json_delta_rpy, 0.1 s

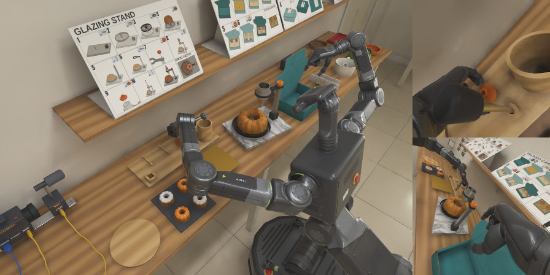R 362 -416 289, 24 24 -94, 65 68 34, 46, tips 14 5 124, 15 88 125, 7 44 74, -10 40 66, -21 39 60. L 698 186 44, 0 0 -100, -95 31 0, 57, tips 15 -9 125, 24 -81 125, 7 -81 125, -10 -40 66, -21 -40 59. Base. Camera -46 829 987, 48 -54 -69, -75 -67 0

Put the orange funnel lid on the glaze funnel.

{"left": {"position": {"x": 0.3, "y": -0.2, "z": -0.9}, "grip": 0.51, "thumb": {"thumb_x": 0.0, "thumb_y": -1.3, "thumb_z": 0.0}, "index": {"index_x": 0.0, "index_y": 1.8, "index_z": 0.0}, "middle": {"middle_x": 0.0, "middle_y": 1.7, "middle_z": 0.0}}}
